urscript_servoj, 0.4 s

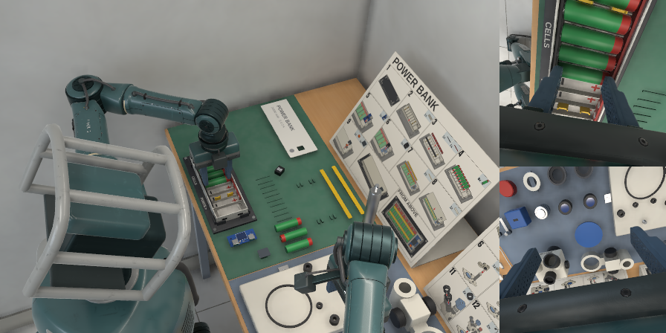R joints 141 42 -109 104 -51 98 -122, 377 -178 269, 0 0 -100, 0 100 0, 110. L joints 80 89 -78 128 91 -92 -50, 321 365 41, 0 0 -100, 100 0 0, 49. Torso joints 247. Base. Camera 85 -511 1125, 23 61 -76, 93 -36 -1
servoj([2.4583, 0.7319, -1.9028, 1.8153, -0.8833, 1.7076, -2.1214]) # right
rq_move(0) # right
servoj([1.4004, 1.5492, -1.3616, 2.2355, 1.5896, -1.6078, -0.8814]) # left
rq_move(142) # left
set_torso([0.247])
set_base([0.000, 0.000, 0.0000])

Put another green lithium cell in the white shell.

servoj([2.4590, 0.7320, -1.9025, 1.8145, -0.8830, 1.7083, -2.1221]) # right
servoj([1.4227, 1.3416, -1.3212, 2.1869, 1.6026, -1.6795, -0.7244]) # left
rq_move(84) # left
set_base([0.000, 0.000, 0.0001])
